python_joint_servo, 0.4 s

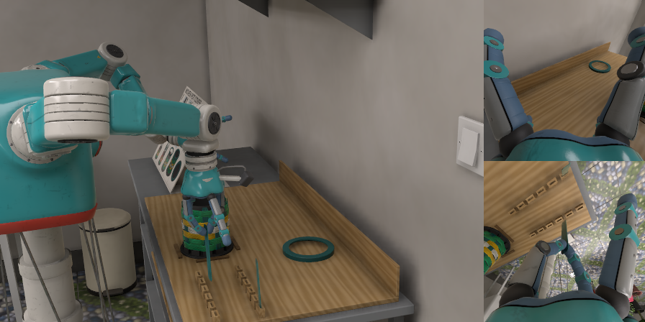R joints 95 107 -101 134 -82 73 32, 303 -414 1009, 1 0 -100, -99 -17 -1, 0, tips 0 -5 123, 87 0 116, 0 6 123, -89 0 115. L joints 83 65 -113 118 -58 -40 -80, 510 141 1012, 70 -70 -14, -43 -57 70, 126, tips 0 94 109, 92 0 111, 0 -94 110, -95 0 109. Torso joints 474. Base. Camera -2 -1533 1492, 31 91 -29, 94 -34 -4
right.servo_j([1.666, 1.874, -1.767, 2.332, -1.436, 1.278, 0.558])
right.gripper.move(0.000)
right.move_thumb(0.000, -0.005, 0.123)
right.move_index(0.087, 0.000, 0.116)
right.move_middle(0.000, 0.006, 0.123)
right.move_ring(-0.089, 0.000, 0.115)
left.servo_j([1.454, 1.135, -1.980, 2.067, -1.009, -0.694, -1.394])
left.gripper.move(0.126)
left.move_thumb(0.000, 0.094, 0.109)
left.move_index(0.092, 0.000, 0.111)
left.move_middle(0.000, -0.094, 0.110)
left.move_ring(-0.095, 0.000, 0.109)
torso.move(0.474)
base.move(0.000, 0.000, 0.000)

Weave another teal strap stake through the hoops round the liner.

right.servo_j([1.880, 1.609, -1.772, 2.367, -1.318, 1.310, 0.390])
right.move_thumb(0.000, 0.001, 0.120)
right.move_index(0.079, 0.000, 0.120)
right.move_middle(0.000, -0.002, 0.118)
right.move_ring(-0.080, 0.000, 0.120)
left.servo_j([1.455, 1.135, -1.980, 2.068, -1.008, -0.693, -1.395])
left.move_thumb(0.000, 0.093, 0.109)
left.move_index(0.094, 0.000, 0.109)
left.move_middle(0.000, -0.094, 0.109)
left.move_ring(-0.094, 0.000, 0.109)
